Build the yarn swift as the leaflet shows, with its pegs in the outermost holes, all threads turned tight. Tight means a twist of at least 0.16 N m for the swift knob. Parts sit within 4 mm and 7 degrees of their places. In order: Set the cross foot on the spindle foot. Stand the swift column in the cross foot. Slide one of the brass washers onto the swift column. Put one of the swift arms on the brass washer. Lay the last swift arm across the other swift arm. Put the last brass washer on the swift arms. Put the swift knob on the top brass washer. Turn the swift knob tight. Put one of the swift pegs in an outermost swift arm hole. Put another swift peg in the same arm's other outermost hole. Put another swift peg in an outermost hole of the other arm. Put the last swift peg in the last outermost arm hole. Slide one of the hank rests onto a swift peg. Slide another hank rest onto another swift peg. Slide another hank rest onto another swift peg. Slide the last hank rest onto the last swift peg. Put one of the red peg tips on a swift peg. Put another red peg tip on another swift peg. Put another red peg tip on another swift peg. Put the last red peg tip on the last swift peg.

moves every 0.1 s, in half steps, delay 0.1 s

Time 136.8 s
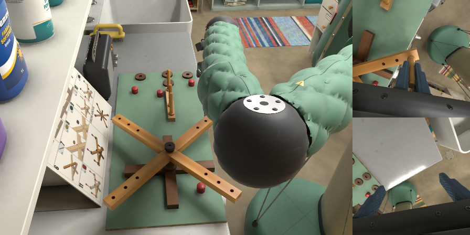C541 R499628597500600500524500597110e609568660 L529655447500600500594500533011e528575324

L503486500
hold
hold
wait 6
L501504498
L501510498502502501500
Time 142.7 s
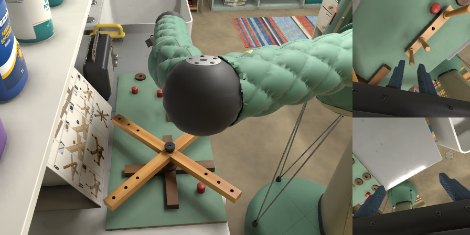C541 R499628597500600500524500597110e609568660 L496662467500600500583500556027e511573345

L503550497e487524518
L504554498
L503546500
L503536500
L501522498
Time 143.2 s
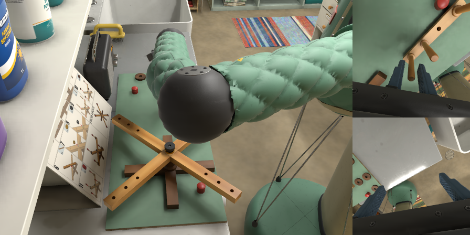C541 R499628597500600500524500597110e609568660 L496675467500600500583500556027e509579347

hold
hold
L501498498
L501498498500498500473
hold
hold
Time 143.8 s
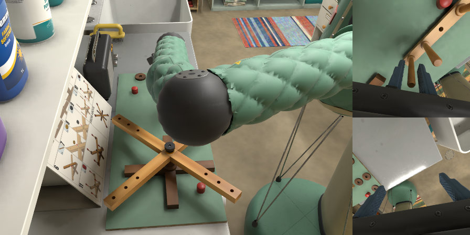C541 R499628597500600500524500597110e609568660 L496677467500600500583500556021e508581348

hold
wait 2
L501486498
L501472498
L501452496e503478500
L499436486
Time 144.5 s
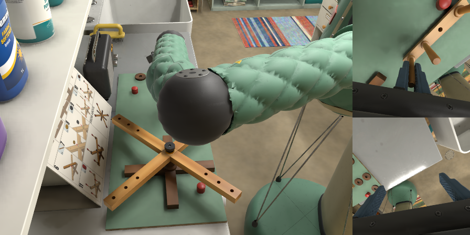C541 R499628597500600500524500597110e609568660 L496674467500600500583500556011e509580347

L487430460500498500500
L478436431500494500500
L470448410500484500500e552490429
L465456400500476500500e557494425
L463464396500468500500e559500429
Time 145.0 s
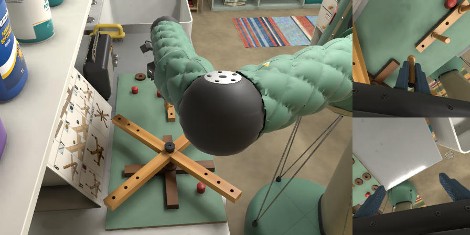C541 R499628597500600500524500597110e609568660 L493660457500600500581500559011e519574334

L463470396500464500500e559510432
L465476400497460500500e554510441
L465476400497460500500e552508450
L467478402500462500500
L466478399500460500500
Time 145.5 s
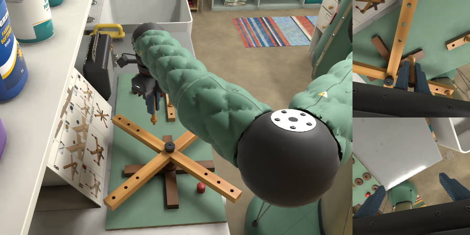C541 R499628597500600500525500597110e609568660 L482652429500600500557500582011e536575316

L467482402499460502500
L465482400497460500500e542508467
L467484402500462500500
L465486403500462500500
L465490400499462502500
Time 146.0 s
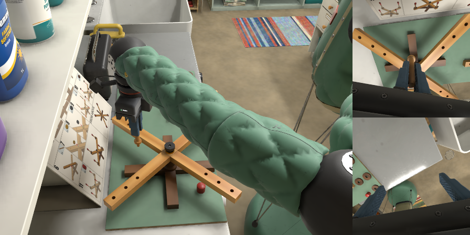C541 R499628597500600500524500597110e609568660 L473648402500600501524499597011e552579303

L465492400497464500500
L467500402499470502500e527508484
L468508409500478500500
L475516428500488500500
L482524447497494500500
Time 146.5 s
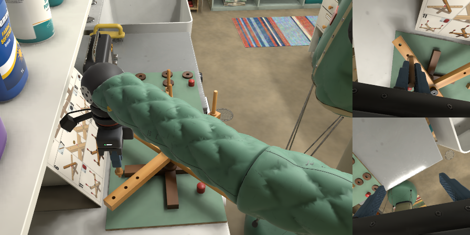C541 R499628597500600500524500597110e609568660 L464648377500600501495499600011e563584297

L492524472
L499518492
L503508500
hold
hold
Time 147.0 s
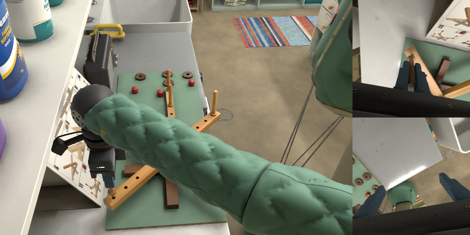C541 R499628597500600500524500597110e609568660 L462654369500600500493500600011e565586296

hold
L502496501
hold
L502494504
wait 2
L503496503
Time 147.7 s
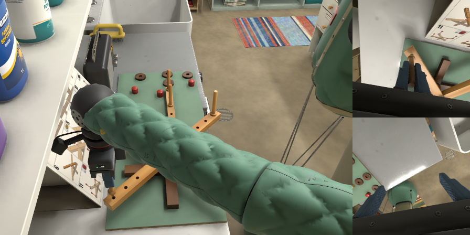C541 R499628597500600500524500597110e609568660 L461653369500600500493500600011e565586296

hold
hold
L502502501
L502508501502500501500
L503510503
L503510503
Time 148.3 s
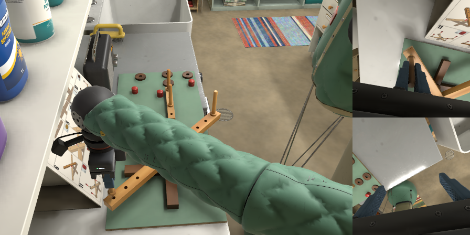C541 R499628597500600500524500597110e609568660 L461655369500600500493500600011e564586296

L503508503
L502508501
L503508500
L503508500
L504508501
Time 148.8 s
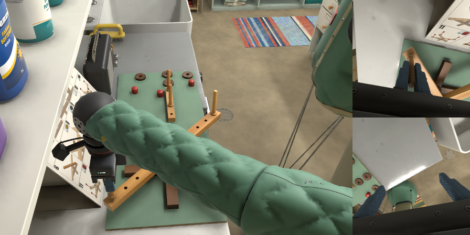C541 R499628597500600500524500597110e609568660 L461658369500600500493500600011e564586296

L503506503
hold
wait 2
L503496500
hold
L506496500
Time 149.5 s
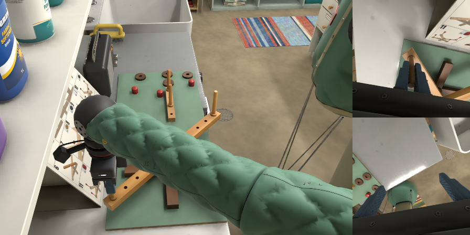C541 R499628597500600500524500597110e609568660 L461660369500600500493500600011e564587296

L506496500
L506496500
hold
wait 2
L503498500500500500513
hold
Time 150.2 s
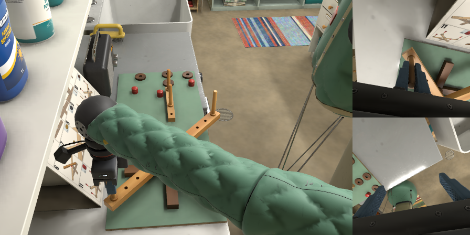C541 R499628597500600500524500597110e609568660 L462660369500600500493500600011e565587296

hold
hold
hold
hold
L503482503
L503466503
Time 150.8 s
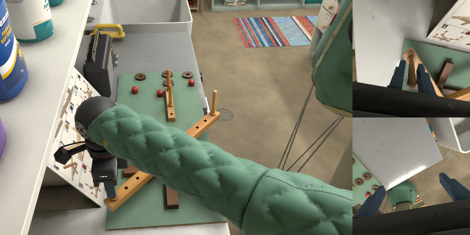C541 R499628597500600500524500597110e609568660 L462660369500600501493499600024e565587296

L504444501e489486506
L502426501e489482506
L502420504e489480506
L505430512
L513446540
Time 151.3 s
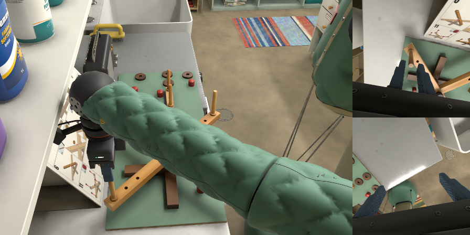C541 R499628597500600500524500597110e609568660 L462644369499600501493499600024e566585295

L520464568
L525482593
L528494607e437474538
L530502614e433472543
L532506616500500500503e429474547
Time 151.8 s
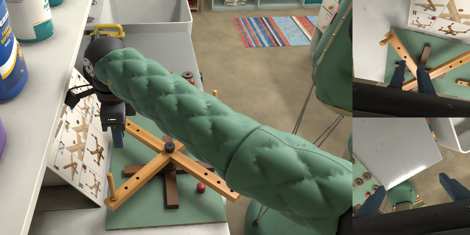C541 R499628597500600500525500597110e609568660 L467639390500600500493500600024e558581299

L533512614e428476552
L532512613e426474557
L529516613e422476565
L530516614
L530518611
